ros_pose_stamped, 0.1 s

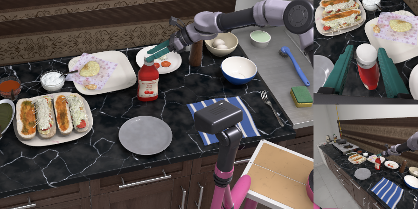R 408 686 213, -41 71 -58, 90 40 -15, 44. Camera -983 -34 1425, 66 32 -68, 47 -88 4
pose: {position: {x: 0.4083, y: 0.6861, z: 0.2134}, orientation: {x: -0.514, y: -0.724, z: -0.191, w: 0.419}}
gripper: {position: 0.0440}

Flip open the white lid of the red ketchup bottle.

pose: {position: {x: 0.4103, y: 0.6870, z: 0.2146}, orientation: {x: -0.531, y: -0.715, z: -0.156, w: 0.427}}
gripper: {position: 0.0361}
